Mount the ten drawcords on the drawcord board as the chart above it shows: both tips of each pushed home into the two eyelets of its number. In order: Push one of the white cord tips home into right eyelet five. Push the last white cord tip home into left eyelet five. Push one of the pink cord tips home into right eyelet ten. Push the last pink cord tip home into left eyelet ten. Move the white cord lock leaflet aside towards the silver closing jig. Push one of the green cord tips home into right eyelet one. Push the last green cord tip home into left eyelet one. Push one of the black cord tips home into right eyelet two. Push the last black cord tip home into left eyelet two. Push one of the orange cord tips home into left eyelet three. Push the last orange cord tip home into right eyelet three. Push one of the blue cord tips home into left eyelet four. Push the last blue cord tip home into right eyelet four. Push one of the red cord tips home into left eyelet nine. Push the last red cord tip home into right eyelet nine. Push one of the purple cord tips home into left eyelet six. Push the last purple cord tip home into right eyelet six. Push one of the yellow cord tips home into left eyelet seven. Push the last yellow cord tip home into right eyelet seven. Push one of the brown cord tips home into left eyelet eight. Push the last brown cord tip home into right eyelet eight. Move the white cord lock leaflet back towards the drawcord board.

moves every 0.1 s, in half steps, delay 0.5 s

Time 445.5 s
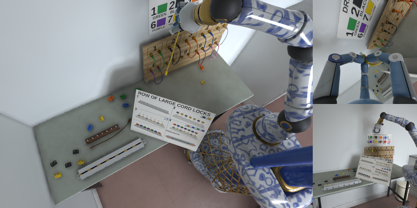C566 R523615379466572560524568431008t500490631i512506632m490505633e623595340

R512604486499496496500e518500512
R504618497e503508518
R500622500e493512521
R500624500e483516525
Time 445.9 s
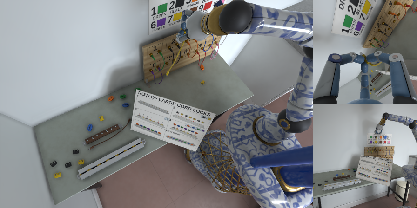C566 R530620372465572560533570436008t500490631i512506632m490505633e633590337

R502622500e477520526
R505620503498498498500i489498493e474524530
R507616507497498496500e472528532
R514610510495500493500m510498493e473532536
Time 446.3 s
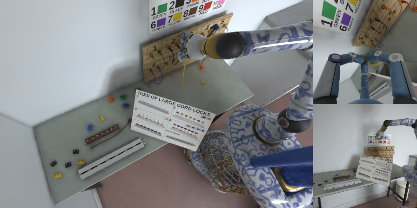C566 R533643369465572560536569437008t500490631i512506632m490505633e635591340

R518604515493500491500e477536538
R525598521490498487500e483536539
R528594522490498485500e488536540
R530592524490498485500e490538540
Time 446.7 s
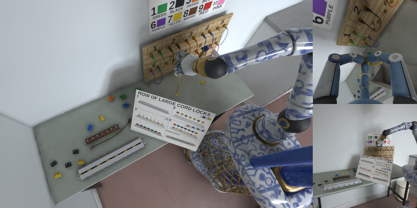C566 R533669370466573559537569437008t500490631i512506632m490506633e629596346

R528590526490498485500e490542540
R520580529494498485500e485542537
R509564533498496484500
R487538536508490485500
